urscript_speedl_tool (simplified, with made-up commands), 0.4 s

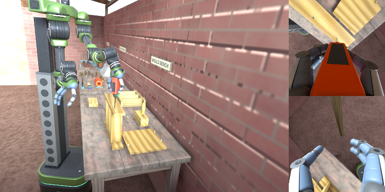R -412 387 935, -17 80 -58, -90 11 42, 70, tips 0 -44 146, 12 42 147, -12 43 147. L -155 350 1120, -3 100 0, 82 2 -57, 35, tips 0 26 144, 12 -26 145, -12 -26 146. Base. Camera 745, 3 31 95, 100 -8 0

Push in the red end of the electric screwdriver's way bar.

right: speedl(in_tool([0.000, 0.000, 0.000, 0.00, 0.00, 0.00]), a=5)
right: rq_move(114)
right: set_thumb([0.000, 0.000, 0.000])
right: set_index([0.000, 0.000, 0.000])
right: set_middle([0.000, 0.000, 0.000])
left: speedl(in_tool([0.000, 0.000, -0.006, 0.02, 0.00, 0.02]), a=5)
left: rq_move(214)
left: set_thumb([0.000, 0.000, 0.000])
left: set_index([0.000, 0.000, 0.000])
left: set_middle([0.000, 0.000, 0.000])
set_base([0.000, 0.000, 0.000])
